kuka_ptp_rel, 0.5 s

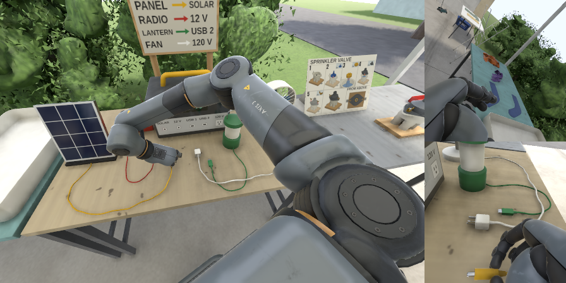R joints 95 33 -103 79 -90 95 22, 539 -101 41, 44 -14 -89, -63 -75 -20, 0, tips 16 32 107, 25 54 108, 6 44 65, -13 41 58. L joints -40 38 96 124 -85 74 -104, 267 518 419, 90 -36 -25, -34 -93 15, 96, tips 17 13 122, 29 -106 123, 6 -107 125, -18 -107 121. Torso joints 584. Base. Head -32 46. Camera 118 -42 540, 59 -36 -72, -53 -85 0

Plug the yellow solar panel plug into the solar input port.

R: PTP_REL {A1 -2.60, A2 0.11, A3 3.24, A4 -14.57, A5 0.08, A6 -7.11, A7 -7.96}
R: GRIP(0.4)
R: SET_thumb({thumb_x 1.2, thumb_y 7.7, thumb_z -3.7})
R: SET_index({index_x -1.0, index_y -7.7, index_z -4.7})
R: SET_middle({middle_x 0.0, middle_y 1.0, middle_z -0.8})
R: SET_ring({ring_x -0.2, ring_y 2.1, ring_z -1.0})
